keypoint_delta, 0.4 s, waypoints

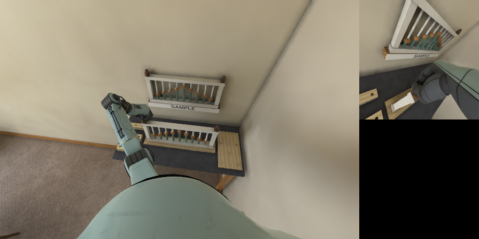R -227 748 573, 0 100 0, 90 0 45, 0, tips 36 61 141, 30 68 149, 8 73 149, -14 51 68. Base. Head -9 53. Camera 1802, 0 80 61, 100 0 0

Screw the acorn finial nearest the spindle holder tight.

R498500495463500479537500517t485459509i501515502m500511501r500498512 B500500501 E500500
